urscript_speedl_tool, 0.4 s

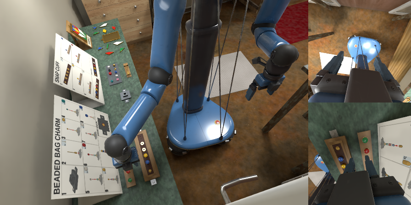R -182 756 206, 0 100 1, -96 0 -29, 33. L 405 674 477, 0 100 0, -97 0 -22, 94. Base. Camera 817, -9 82 57, 99 11 0

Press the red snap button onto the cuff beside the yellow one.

speedl(in_tool([0.027, 0.060, 0.014, 0.00, 0.00, 0.00]), a=5) # right
rq_move(165) # right
speedl(in_tool([0.000, 0.000, 0.000, 0.00, 0.00, 0.00]), a=5) # left
rq_move(0) # left
set_base([0.000, 0.000, 0.000])
